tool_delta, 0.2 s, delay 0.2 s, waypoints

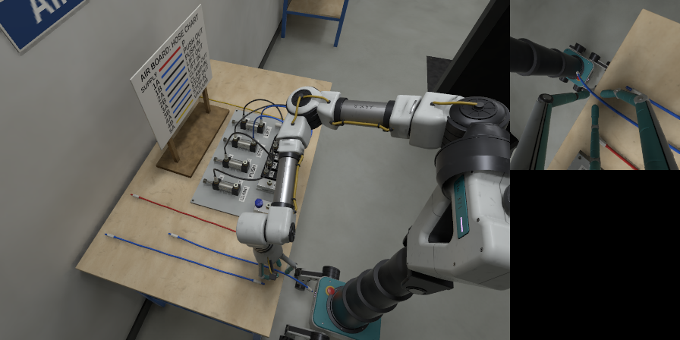R 78 962 259, 29 95 -10, -91 31 29, 26, tips 0 -19 200, 17 10 200, -17 10 200. Base. Camera 1841, 0 83 56, 100 1 0

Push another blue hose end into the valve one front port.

R500470510t500500500i501501500m499500500 B500500500
